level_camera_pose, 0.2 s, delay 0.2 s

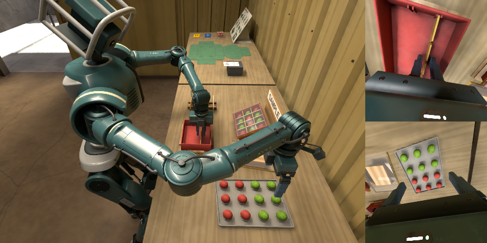R 266 559 408, -1 100 0, -10 0 -100, 110. L 65 703 789, 0 100 -1, 100 0 -9, 20. Base. Camera 746, -2 62 78, 100 4 0
R566640352499600500490500400110 L516676447500600499600500491020 B500500500

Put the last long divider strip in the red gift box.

L516661453500600499600500491020
